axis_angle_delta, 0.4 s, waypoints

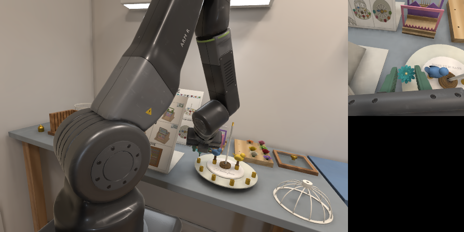R 467 -119 882, 68 11 -73, 17 -99 1, 36. Base. Camera -157 -173 1162, 93 26 -25, 29 -95 9

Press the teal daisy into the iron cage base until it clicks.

position: -0.1 0.1 -1.2; rotation: 0.67 0.74 0.00 0.5; gripper: 3.0
base: 0.0 0.0 0.0
